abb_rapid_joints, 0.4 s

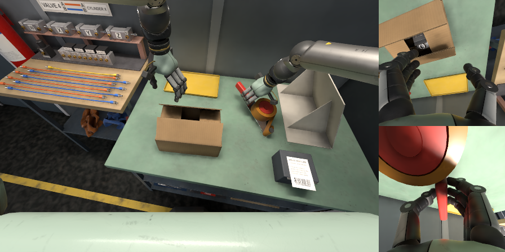R joints 101 46 -119 82 -48 7 8, 682 -306 79, 32 18 -93, -51 86 -1, 16, tips 0 -17 144, 23 17 146, 0 16 146, -23 16 146. L joints 124 16 -118 91 -72 33 44, 554 82 245, -2 -1 -100, 47 88 -2, 92, tips 0 56 145, 23 -54 146, 0 -54 146, -23 -54 147. Torso joints 708. Base. Head 0 55. Camera 129 -2 624, 57 0 -82, 0 -100 0
T_ROB_R: MoveAbsJ [101.2,46.3,-119.4,82.1,-47.9,7.3,8.4], vmax, fine, tool0;
T_ROB_R: g_MoveTo 15.7;
T_ROB_R: Set_thumb [0.0,-17.1,144.3];
T_ROB_R: Set_index [23.0,16.8,146.1];
T_ROB_R: Set_middle [0.0,16.2,146.0];
T_ROB_R: Set_ring [-23.0,15.6,146.3];
T_ROB_L: MoveAbsJ [124.0,16.1,-117.7,91.1,-71.7,33.1,43.9], vmax, fine, tool0;
T_ROB_L: g_MoveTo 92.1;
T_ROB_L: Set_thumb [0.0,55.6,145.3];
T_ROB_L: Set_index [23.0,-54.2,146.3];
T_ROB_L: Set_middle [0.0,-54.1,146.4];
T_ROB_L: Set_ring [-23.0,-54.5,146.8];
Set_torso [708.4];
Set_base [0.0,0.0,0.0];
Set_head [0.0,55.1];

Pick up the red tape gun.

T_ROB_R: MoveAbsJ [104.5,64.0,-118.2,99.4,-35.1,-0.1,5.1], vmax, fine, tool0;
T_ROB_R: g_MoveTo 0.7;
T_ROB_R: Set_thumb [0.0,14.9,126.3];
T_ROB_R: Set_index [23.0,-1.4,138.6];
T_ROB_R: Set_middle [0.0,-1.8,138.6];
T_ROB_R: Set_ring [-23.0,-3.2,138.8];
T_ROB_L: MoveAbsJ [124.1,16.1,-117.8,90.9,-71.8,33.2,43.8], vmax, fine, tool0;
T_ROB_L: g_MoveTo 92.5;
T_ROB_L: Set_thumb [0.0,55.7,145.2];
T_ROB_L: Set_index [23.0,-54.7,147.1];
T_ROB_L: Set_middle [0.0,-54.2,146.3];
T_ROB_L: Set_ring [-23.0,-54.6,146.7];
Set_torso [707.2];
Set_base [0.0,0.1,0.0];
